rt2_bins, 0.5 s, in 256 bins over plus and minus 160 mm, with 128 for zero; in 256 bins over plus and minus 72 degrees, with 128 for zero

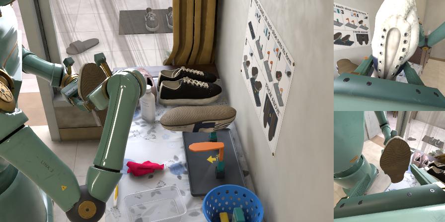R 415 -67 338, -29 77 -56, 82 50 26, 110. L 421 2 260, 49 -87 7, -84 -49 -23, 77. Base. Camera 354 -1014 1028, 21 75 -63, 96 -27 0

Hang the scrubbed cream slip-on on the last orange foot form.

0 129 135 128 128 128 128 0 123 128 127 127 125 128 98 128 128 128
